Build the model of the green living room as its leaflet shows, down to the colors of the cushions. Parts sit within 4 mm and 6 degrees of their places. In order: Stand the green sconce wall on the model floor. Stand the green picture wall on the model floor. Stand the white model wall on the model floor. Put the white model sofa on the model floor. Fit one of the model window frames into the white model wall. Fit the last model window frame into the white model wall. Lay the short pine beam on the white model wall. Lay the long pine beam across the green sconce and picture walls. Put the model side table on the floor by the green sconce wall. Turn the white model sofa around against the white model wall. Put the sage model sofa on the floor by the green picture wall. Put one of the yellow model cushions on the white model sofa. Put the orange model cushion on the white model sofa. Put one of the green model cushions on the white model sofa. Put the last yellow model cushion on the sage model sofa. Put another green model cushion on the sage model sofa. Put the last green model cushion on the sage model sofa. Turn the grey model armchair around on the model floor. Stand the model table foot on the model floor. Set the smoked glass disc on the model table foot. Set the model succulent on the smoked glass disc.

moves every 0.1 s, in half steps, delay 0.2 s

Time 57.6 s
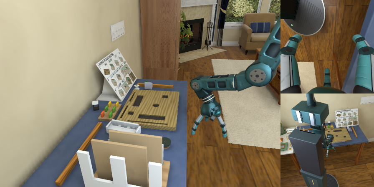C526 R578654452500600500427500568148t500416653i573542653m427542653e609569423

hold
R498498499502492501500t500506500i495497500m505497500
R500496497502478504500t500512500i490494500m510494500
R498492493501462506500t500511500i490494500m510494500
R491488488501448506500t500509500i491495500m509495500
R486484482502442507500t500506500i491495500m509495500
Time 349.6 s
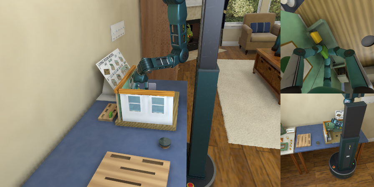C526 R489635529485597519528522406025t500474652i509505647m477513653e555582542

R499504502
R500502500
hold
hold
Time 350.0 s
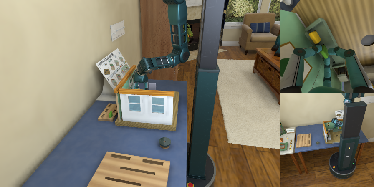C526 R489636529485598516527519406025t500474652i509505647m477513653e556582542

R500500500t500506498m507495497
Rt500501500m501500500
Rt500499500i501501500m499500500
Rt500499500i502501500m499501500
Rt500498499i503502500m498501499
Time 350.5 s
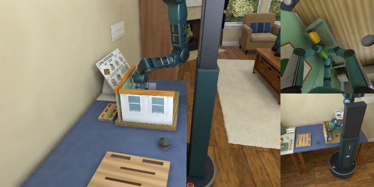C526 R489636529485598516528519406026t500473653i509505647m476514653e556582543

Rt500498499
Rt500496500i511506503m496502500
Ri512507504m496502500
Rt500499500i512507504m496502500
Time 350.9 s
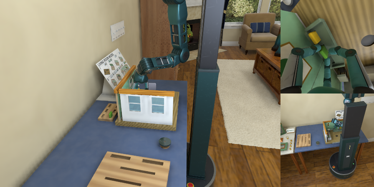C526 R489636529485598516528519406031t500470652i512507647m475514652e556582543

Rt500501500m496502501
Ri504503502m497502501
hold
hold
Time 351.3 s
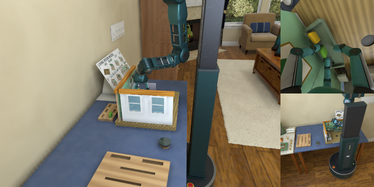C526 R489636529485598516528519406045t500469652i524514651m472516652e556582542

hold
R500492500m499501500
R504476498i501500500
R508466499
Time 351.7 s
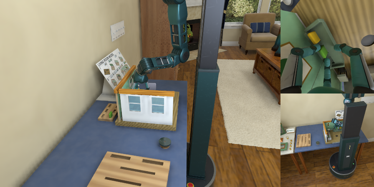C526 R489635529484598516528519406046t500469652i526515653m471517653e556582543

R508466499m501499500
R508474499m502499500
Rm503499500
R500498500
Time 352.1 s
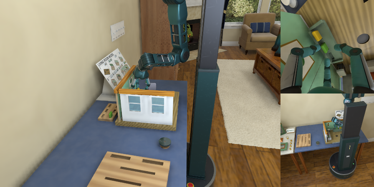C526 R491629528484598515527519406047t500469652i527515653m471517653e557582543

hold
hold
R503478500499498507500
R504454498499492514500
R501430498498488522500
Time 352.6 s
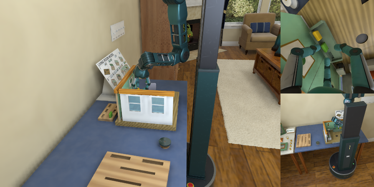C526 R491628528485598516528519406045t500469652i527515653m473515652e557582543

R496412499498486529500
R484408495497488530500
R472412491497494530500
R457422487493502528500
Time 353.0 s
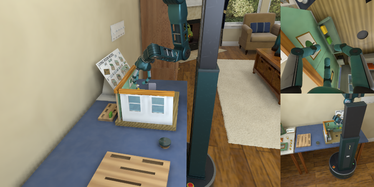C526 R491613528468594513531523408045t500469652i527515653m473515652e560580550

R444436481490512525500
R425454482486522522500
R410468485482528516500
R398484491479532514500
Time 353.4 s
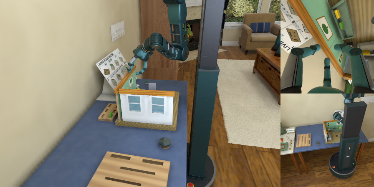C526 R480595525448585508522523405045t500469652i527515653m473515652e553582542

R391498496476534511500
R385516501471536508500
R382532501465538506500
R388550496461540505500
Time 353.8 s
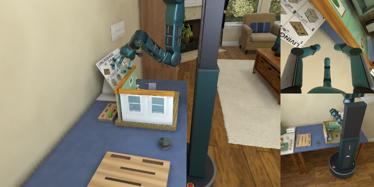C526 R460592523442581508500510400045t500469652i527515653m473515652e539583530

R399564492458544502500
R417570489457548499500
R435570482460550499500
R452566477464552500500
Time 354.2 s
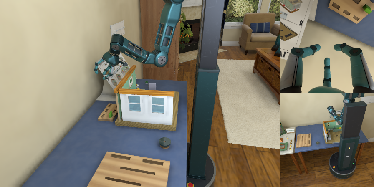C526 R432604522442581502465477409045t500469652i527515653m473515652e516579524

R464562472467554500500
R479556468471556498500
R490550467474556495500
R500544464475558493500
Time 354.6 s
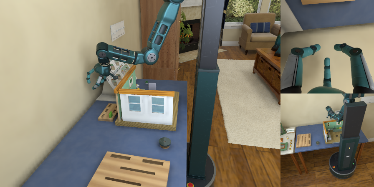C526 R423616518442582503437458434045t500469652i527515653m473515652e507575522

R510540465476560491500
R519534466479558488500
R526528467480558487500
R530522465480558484500
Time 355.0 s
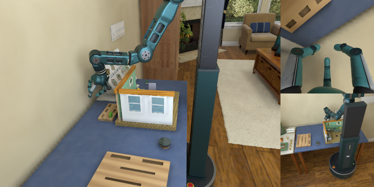C526 R423628509452587513413454482045t500469652i527515653m473515652e498570518

R534520466481558482500
R539518467482558481500
R538516468482556478500
R536514470482556478500
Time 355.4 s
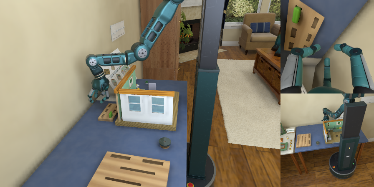C526 R431633502470594518411466529045t500469652i527515653m473515652e495567517

R537514473482558478500
R533514475482558478500
R529514479483556479500
R522514484483556479500
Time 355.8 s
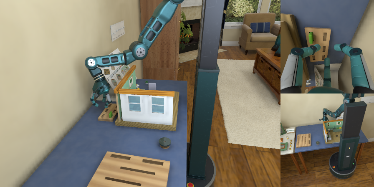C526 R439636495494599513428486568045t500469652i527515653m473515652e493566518

R516516490485554480500
R509512495488542483500
R507510498491530488500
R502504501494516495500
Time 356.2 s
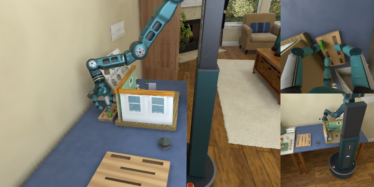C526 R444639491510599502458502591045t500469652i527515653m473515652e493567521

R502502501
hold
hold
R501512498
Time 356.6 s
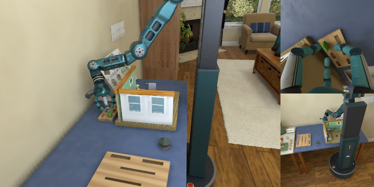C526 R445640491516599496471509595045t500469652i527515653m473515652e493567523

R501524498
R501528498502500501500
R500528500
R500522500
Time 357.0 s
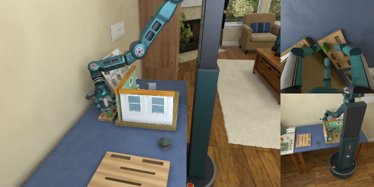C526 R445644491516599496471509595045t500469652i527515653m473515652e492566522

R500512500
R500506500
hold
hold
